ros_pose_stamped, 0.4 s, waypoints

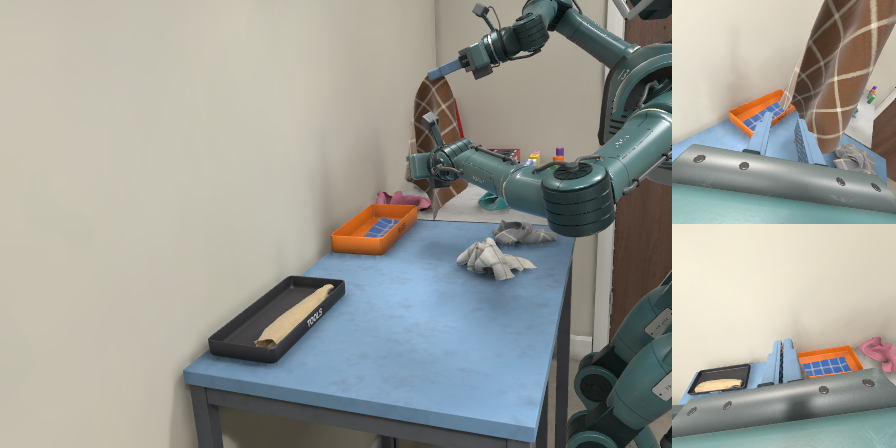R 496 22 409, 94 4 -35, 5 -100 1, 2. L 500 122 225, 55 -79 -26, -82 -57 -1, 32. Base. Camera 124 1398 499, 40 -87 -28, -92 -40 -7
right_pose: {position: {x: 0.4962, y: 0.0220, z: 0.4087}, orientation: {x: -0.820, y: -0.024, z: -0.571, w: 0.010}}
right_gripper: {position: 0.0019}
left_pose: {position: {x: 0.4995, y: 0.1225, z: 0.2249}, orientation: {x: 0.700, y: -0.371, z: 0.542, w: 0.280}}
left_gripper: {position: 0.0318}
base: {forward: 0.0000, left: 0.0000, turn_left: 0.000}

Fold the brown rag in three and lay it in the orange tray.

right_pose: {position: {x: 0.4963, y: 0.0219, z: 0.4088}, orientation: {x: -0.820, y: -0.023, z: -0.571, w: 0.010}}
right_gripper: {position: 0.0000}
left_pose: {position: {x: 0.5172, y: 0.0877, z: 0.2142}, orientation: {x: 0.693, y: -0.375, z: 0.546, w: 0.285}}
base: {forward: 0.0000, left: 0.0002, turn_left: 0.000}
